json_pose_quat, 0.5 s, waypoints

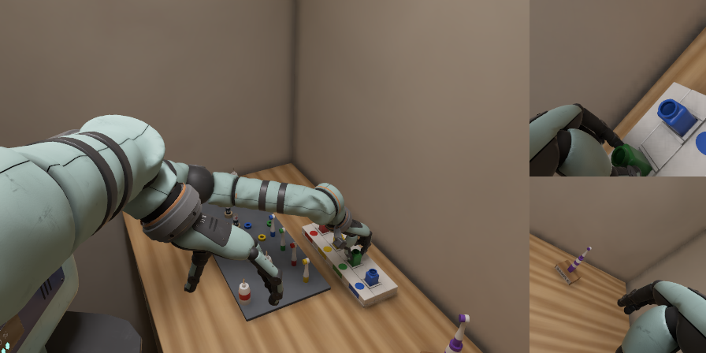R 342 33 1205, 0 0 -100, 100 0 0, 81, tips 13 -10 103, 18 89 104, 3 90 105. L 554 479 860, 0 1 -100, -87 -49 -1, 10, tips 14 -23 104, 14 -55 105, 6 -38 53. Base. Camera 423 -310 1586, -10 84 -54, 99 10 -2
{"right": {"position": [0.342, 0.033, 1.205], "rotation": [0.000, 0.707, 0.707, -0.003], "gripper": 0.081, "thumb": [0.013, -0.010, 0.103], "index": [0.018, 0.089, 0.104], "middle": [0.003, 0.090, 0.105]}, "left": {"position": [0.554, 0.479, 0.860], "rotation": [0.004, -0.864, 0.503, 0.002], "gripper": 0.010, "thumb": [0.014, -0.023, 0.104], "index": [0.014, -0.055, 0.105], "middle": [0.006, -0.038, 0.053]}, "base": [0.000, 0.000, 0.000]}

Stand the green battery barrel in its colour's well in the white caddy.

{"left": {"position": [0.554, 0.478, 0.857], "rotation": [0.005, -0.864, 0.503, 0.002], "gripper": 0.008, "thumb": [0.014, -0.022, 0.104], "index": [0.014, -0.054, 0.105]}}
